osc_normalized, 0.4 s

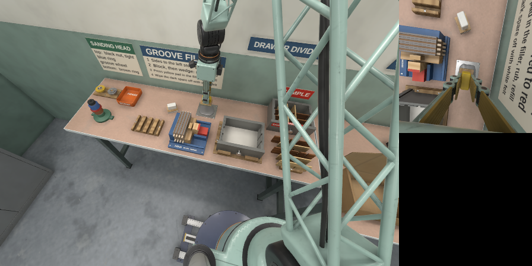R 664 334 114, 1 1 -100, 100 0 1, 24. Camera 47 225 761, 51 12 -85, 23 -97 0

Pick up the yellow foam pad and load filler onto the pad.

[-0.396, 0.314, 0.222, 0.000, 0.000, 0.000, 0.86]
